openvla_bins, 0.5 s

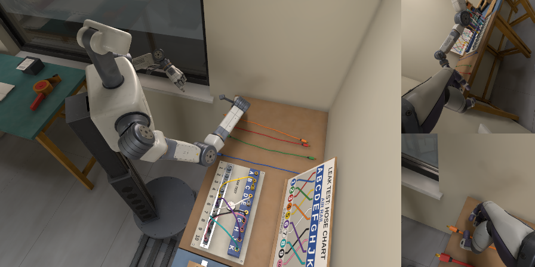R 180 -131 1499, -21 47 85, 37 -77 52, 14, tips 17 27 106, 17 67 107, 6 44 74, -10 40 66, -22 39 60. L -111 -260 1540, 45 58 68, -45 -50 74, 11, tips 15 -29 124, 15 -65 125, 7 -44 74, -10 -40 66, -21 -39 60. Base. Camera 1203, -8 -58 -81

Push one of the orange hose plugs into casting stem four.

117 134 145 128 128 128 22 129 132 127 129 124 127 128 128 127 128 129 126 129 128 126 128 128 128 128 128 128 30 128 128 128 128 128 128 128 128 128 128 128 128 128 128 128 128 128 128
